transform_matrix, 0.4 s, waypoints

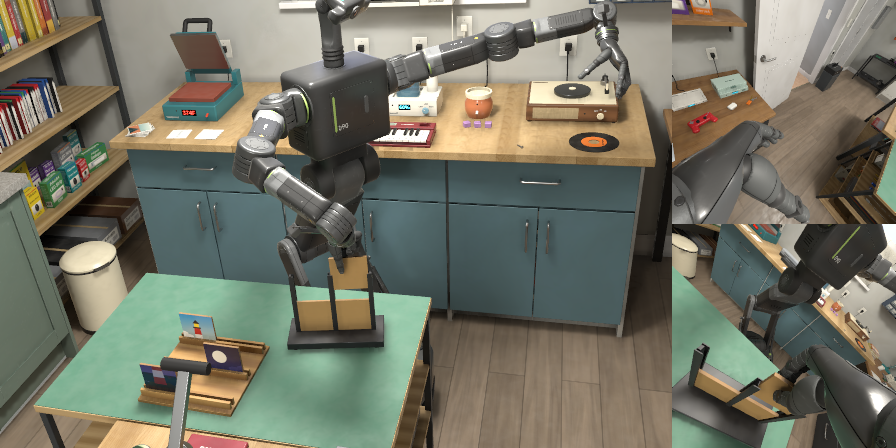R 457 -344 222, -3 4 -100, -76 65 5, 2, tips 16 38 125, 25 55 126, 7 55 126, -10 43 56, -22 42 51. L 499 573 450, -2 -74 -67, -94 -21 25, 96, tips 15 12 123, 21 -106 124, 4 -106 125, -13 -107 122, -28 -104 102. Base. Camera 1719 -1150 1215, -73 46 -50, 58 81 -9
right matrix: -0.647 -0.762 -0.030 0.457 -0.762 0.646 0.035 -0.344 -0.007 0.046 -0.999 0.222; gripper: 0.002; thumb: 0.016 0.038 0.125; index: 0.025 0.055 0.126; middle: 0.007 0.055 0.126; ring: -0.010 0.043 0.056; little: -0.022 0.042 0.051
left matrix: 0.329 -0.944 -0.016 0.499 -0.641 -0.211 -0.738 0.573 0.693 0.253 -0.675 0.450; gripper: 0.096; thumb: 0.015 0.012 0.123; index: 0.021 -0.106 0.124; middle: 0.004 -0.106 0.125; ring: -0.013 -0.107 0.122; little: -0.028 -0.104 0.102
base: 0.000 0.000 0.000

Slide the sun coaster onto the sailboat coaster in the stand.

right matrix: -0.648 -0.761 -0.029 0.458 -0.761 0.647 0.035 -0.344 -0.008 0.045 -0.999 0.190; gripper: 0.000; thumb: 0.017 0.049 0.122; index: 0.023 0.050 0.124; middle: 0.006 0.051 0.123; ring: -0.011 0.042 0.056
left matrix: 0.330 -0.944 -0.017 0.499 -0.640 -0.210 -0.739 0.573 0.694 0.255 -0.673 0.450
base: 0.000 0.000 0.001
